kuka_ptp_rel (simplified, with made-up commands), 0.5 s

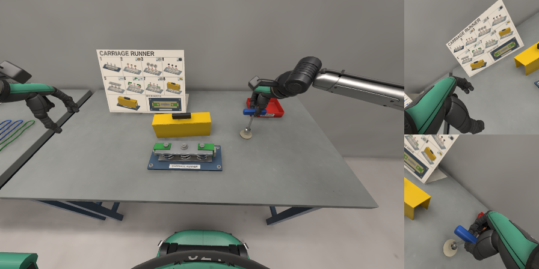R joints 97 60 -93 110 60 -60 53, 558 -194 946, 2 2 -100, 99 11 2, 14, tips 14 31 124, 19 61 126, 4 60 125, -13 59 122, -28 57 109. L joints 103 103 -85 125 75 -68 34, 426 417 1017, 0 0 -100, -99 -16 0, 72, tips 15 -3 124, 24 -90 125, 6 -90 125, -10 -40 66, -22 -39 59. Torso joints 241. Base. Camera 138 2 1289, 65 2 -76, 2 -100 0

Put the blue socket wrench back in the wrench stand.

R: PTP_REL {A1 -0.64, A2 -0.04, A3 -0.20, A4 -0.11, A5 -0.72, A6 0.55, A7 0.30}
R: GRIP(0.3)
L: GRIP(76.3)
L: SET_thumb({thumb_x 0.0, thumb_y 4.2, thumb_z 0.0})
L: SET_index({index_x -1.0, index_y -4.8, index_z 0.0})
L: SET_middle({middle_x 0.0, middle_y -2.8, middle_z 0.0})
L: SET_ring({ring_x 0.1, ring_y 1.0, ring_z 4.9})
L: SET_little({little_x 0.6, little_y 0.3, little_z 1.8})
